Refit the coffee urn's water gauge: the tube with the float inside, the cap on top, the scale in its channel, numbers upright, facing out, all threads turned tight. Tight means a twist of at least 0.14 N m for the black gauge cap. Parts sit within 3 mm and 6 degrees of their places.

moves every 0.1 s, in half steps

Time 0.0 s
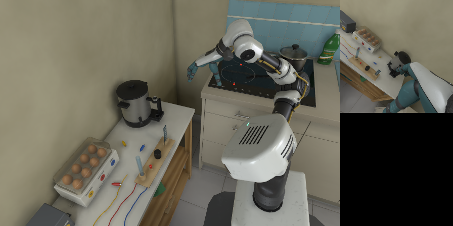C544 R527631427500600500406500534096t515488623i521606624m504606625r487607622l472604602e610635418

R498494497
hold
Ri501500500r500489501l500498501
Ri502500500m501500500r500458494l502476507
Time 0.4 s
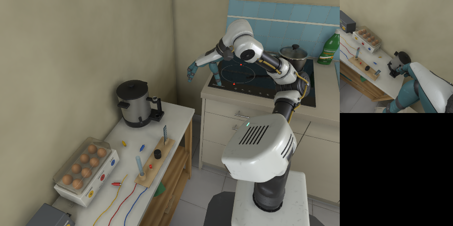C544 R527631427500600500406500534096t515488623i522605624m504606625r487599622l472602603e611635417

Ri502500500m502500500r502437467l506446496
Rm502500500r503450448l507440468
Rl505463455
Rr501497480l501490465
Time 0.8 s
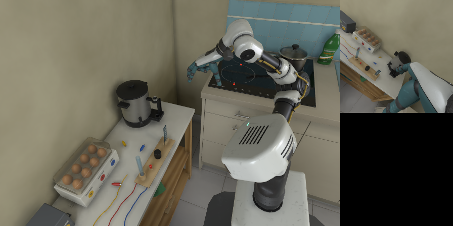C544 R527631427500600500406500534096t515488623i523606624m506606625r490539572l479538570e611635417

Rl500500486
Rr500501495l500501494
R499492496e493506508
R499482496r500500498e496496505
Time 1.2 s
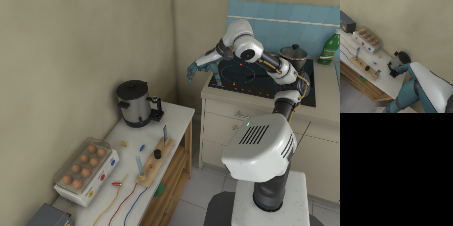C544 R527631426500600500406500534096t515488623i523606624m506606625r490540567l478539560e611635418

R500470497r500500499e501480502
R502458496e504464499
R499448496501500502500e511448494
R499440496e520424477
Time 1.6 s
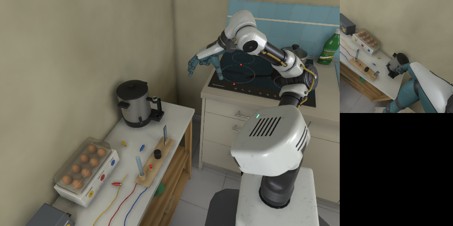C544 R528623426499600500406499534096t515488623i523606624m506606625r490540566l479539560e613626415

R498440497e523414470
R498446497e512434486
R495452496e502456503
R494454499e499460508
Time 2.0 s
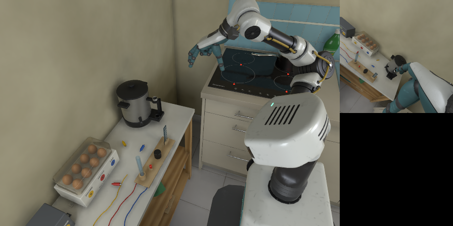C544 R528613426499600500406499534096t515488623i523606624m506606625r490540566l479539560e617611410

R494452499e502454503
R496450498e503450500
R496450495e503448498
R498452497e501454502
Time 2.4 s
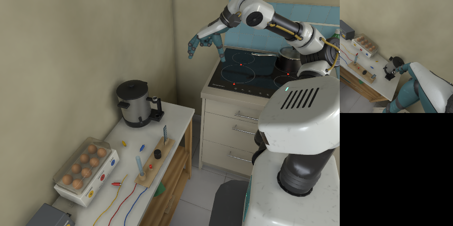C544 R528603426499600500406499534096t515488623i523606624m506606625r490540566l479539560e619599408

R496456498e499462508
R494456499e499460506
R494458499e499460506
R495458496e499464506
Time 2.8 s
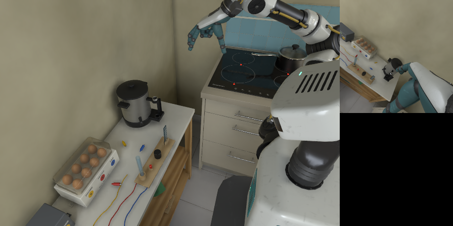C544 R528595426499600500406499534096t515488623i523606624m506606625r490540566l479539560e619589408

R495458496e499464508
R496456498e499464508
R496456498499500498500e498462507
R496456498e498462507
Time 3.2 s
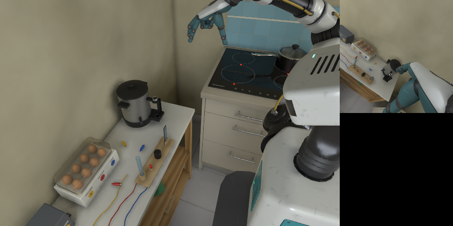C544 R528587426500600500406500534096t515488623i523606624m506606625r490540566l479539560e620579407

R493456498e496466511
R493460498e495476519
R494464499e490492530
R496474498e491502527
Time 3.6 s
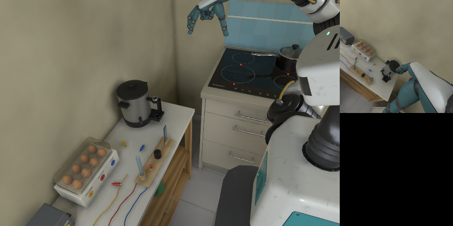C544 R528580426500600500406500534096t515488623i523606624m506606625r490540566l479539560e619572409

Re493504518
R495496496
hold
hold
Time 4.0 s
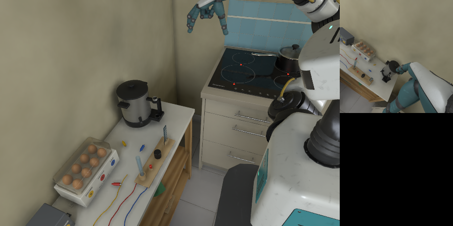C544 R527580426500600499406500533096t515488623i523606624m506606625r490540566l479539560e619572410

hold
hold
B499499502
B497493508
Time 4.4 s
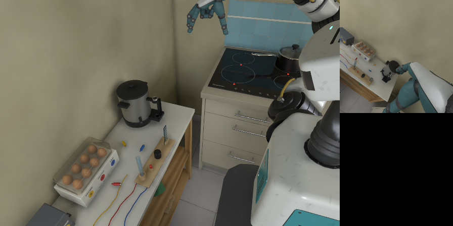C544 R527579426500600500406500533096t515488623i523606624m506606625r490540566l479539560e619572410

B493485517
B489478526
B488475530
B488476528
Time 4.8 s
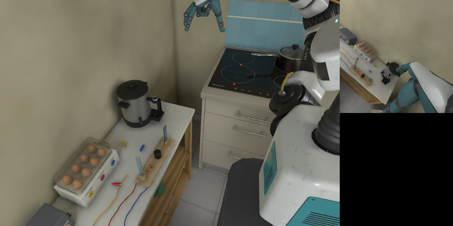C544 R525580432500600499403500526096t515488623i523606624m506606625r490540566l479539560e617573422

B490481522
B494489514
hold
hold
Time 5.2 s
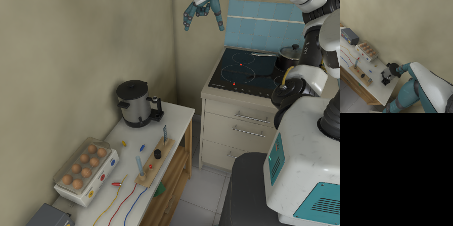C544 R525580433500600500403500522096t515488623i523606624m506606625r490540566l479539560e618570426

hold
hold
hold
hold
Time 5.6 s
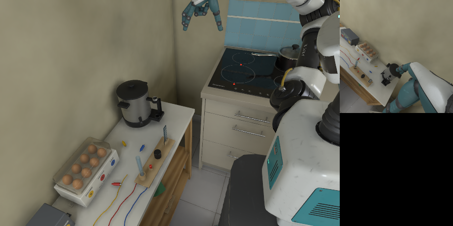C544 R524579433500600499403500522096t515488623i523606624m506606625r490540566l479539560e617572427

hold
hold
hold
hold
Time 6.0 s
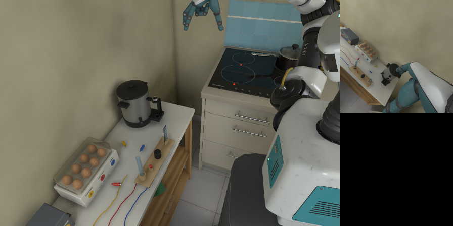C544 R524579433500600500403500522096t515488623i523606624m506606625r490540566l479539560e617572427

hold
hold
R493500500500498500500
R486508499502496499500
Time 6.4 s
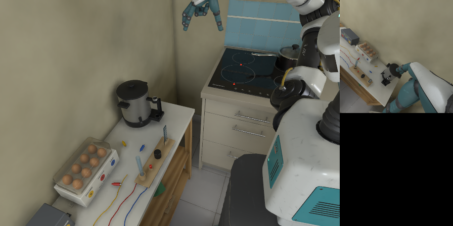C544 R524580433500600500402500522096t515488623i523606624m506606625r490540566l479539560e617572428

R478518502502494496500
R467528503502490496500
R459540506502486496500
R454550504504484495500
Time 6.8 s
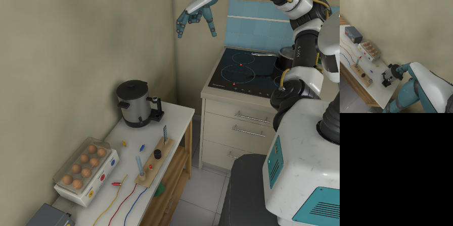C544 R518587434502600501401502514096t515488623i523606624m506606625r490540566l479539560e612577432

R448560503503482493500
R444568500503480493500
R442578497504478495500
R440588494504476495500
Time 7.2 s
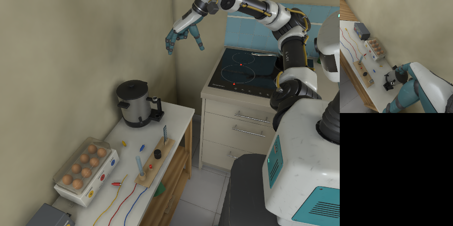C544 R508603435506600504400506500096t515488623i523606624m506606625r490540566l479539560e602587439

R439596487502474496500
R441602484502474496500e447586517
R445604474502474499500e445602514
R449606470500476500500
